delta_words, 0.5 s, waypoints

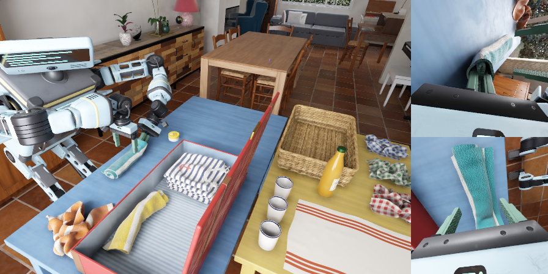R -319 652 917, -1 100 0, -90 -1 44, 88. L -281 707 1006, -35 61 -71, -61 -72 -32, 8. Base. Camera 740, 2 54 84, 100 -4 0

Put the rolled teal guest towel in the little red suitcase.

R down 67 ccw 1 L right 0 tipaway 0 close 3 B500500500
